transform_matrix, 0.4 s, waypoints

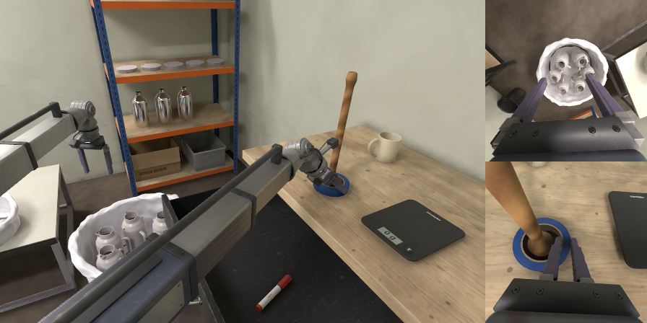R 851 -486 929, 49 -55 -68, -75 -66 0, 18. L 764 374 851, 0 0 -100, -28 96 0, 80. Camera 32 -427 1461, 82 26 -51, 32 -95 2
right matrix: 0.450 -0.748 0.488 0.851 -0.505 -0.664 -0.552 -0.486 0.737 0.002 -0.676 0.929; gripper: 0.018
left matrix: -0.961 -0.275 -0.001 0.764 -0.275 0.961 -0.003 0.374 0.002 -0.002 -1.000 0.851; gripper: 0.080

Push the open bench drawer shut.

right matrix: 0.443 -0.749 0.493 0.851 -0.501 -0.663 -0.556 -0.485 0.743 -0.001 -0.669 0.931; gripper: 0.033
left matrix: -0.961 -0.276 -0.001 0.764 -0.276 0.961 -0.003 0.375 0.002 -0.003 -1.000 0.851
